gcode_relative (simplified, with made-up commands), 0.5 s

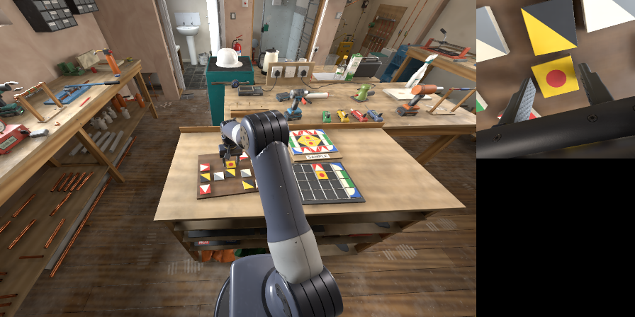R 598 185 31, 1 1 -100, -17 99 0, 58. Base. Camera 22 154 674, 69 -1 -72, -1 -100 0

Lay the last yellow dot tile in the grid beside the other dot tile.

G91 G1 X0.2 Y-0.3 Z-0.3 A-0.1 B0.1 C0.0 S41.2
